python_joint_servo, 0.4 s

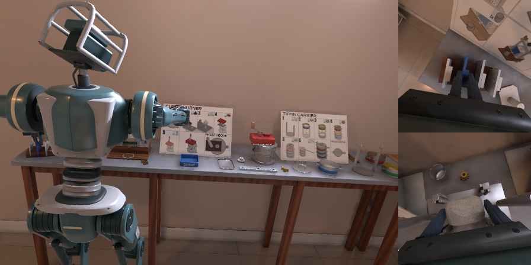R joints 74 23 -89 96 -134 78 76, 538 -50 88, 48 1 -88, 2 -100 -1, 87. L joints 59 83 -79 115 -120 63 59, 419 412 69, 32 11 -94, 32 -95 0, 13. Torso joints 403. Base. Camera -921 -374 690, 94 -4 -35, -1 -100 8
right.servo_j([1.284, 0.404, -1.552, 1.667, -2.331, 1.355, 1.328])
right.gripper.move(0.087)
left.servo_j([1.028, 1.442, -1.373, 2.013, -2.090, 1.095, 1.033])
left.gripper.move(0.013)
torso.move(0.403)
base.move(0.000, 0.000, 0.000)

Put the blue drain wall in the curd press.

right.servo_j([1.305, 0.407, -1.550, 1.680, -2.311, 1.367, 1.328])
right.gripper.move(0.088)
left.servo_j([1.043, 1.453, -1.359, 2.026, -2.070, 1.117, 1.024])
left.gripper.move(0.008)
